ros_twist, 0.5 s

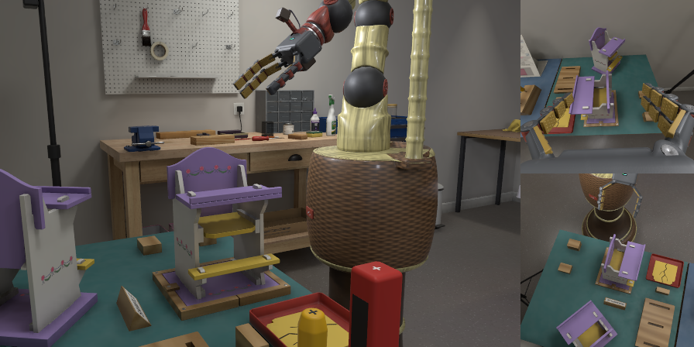R 438 303 410, 75 21 -63, 26 -96 0, 132. Camera 639 1286 419, -21 -96 -19, -98 22 0

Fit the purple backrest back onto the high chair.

finished: true
